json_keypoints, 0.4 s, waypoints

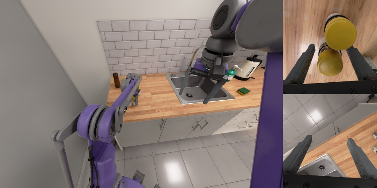R 350 0 1304, 0 0 -100, 0 100 0, 80. L 455 365 954, 0 0 -100, 53 84 0, 68. Camera 28 42 1569, 61 36 -71, 52 -86 0
{"right": {"points": [350.0, 0.0, 1424.3, 350.0, -50.0, 1304.3, 350.0, 50.0, 1304.3]}, "left": {"points": [454.3, 364.2, 1074.1, 478.2, 401.8, 954.3, 431.2, 327.4, 953.9]}}

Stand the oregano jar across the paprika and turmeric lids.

{"left": {"points": [461.1, 362.3, 1134.3, 489.3, 396.8, 1014.5, 442.2, 322.5, 1014.3]}}
